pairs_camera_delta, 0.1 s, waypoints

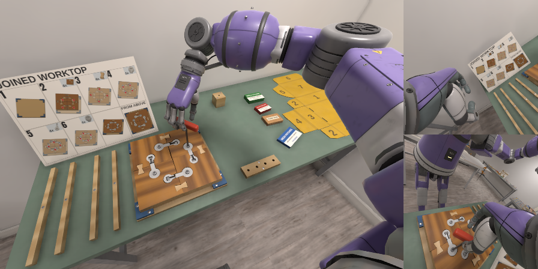R -45 -40 467, -1 66 75, -53 63 -56, 33, tips 15 23 124, 20 71 126, 4 71 125, -13 72 121. L -495 5 124, 0 65 76, 38 70 -61, 12, tips 18 -28 106, 18 -66 108, 6 -43 74, -10 -40 65. Base. Head -22 49. Camera 504, 0 -65 -76

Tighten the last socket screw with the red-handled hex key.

R: position x=+0 y=+5 z=+6 rotation rx=+0.3 ry=-0.3 rz=-1.2 grip=-1 thumb thumb_x=+0 thumb_y=+1 thumb_z=+1 index index_x=+0 index_y=+1 index_z=+0 ring ring_x=+0 ring_y=+0 ring_z=+1 | L: position x=+0 y=+0 z=+0 grip=+1 thumb thumb_x=+0 thumb_y=+0 thumb_z=+1 index index_x=+0 index_y=+1 index_z=+0 middle middle_x=+0 middle_y=+0 middle_z=-1 ring ring_x=+0 ring_y=+0 ring_z=-1 | base forward=+0 left=+0 turn_left=+0.0 | head pan=+0.1 tilt=+0.0
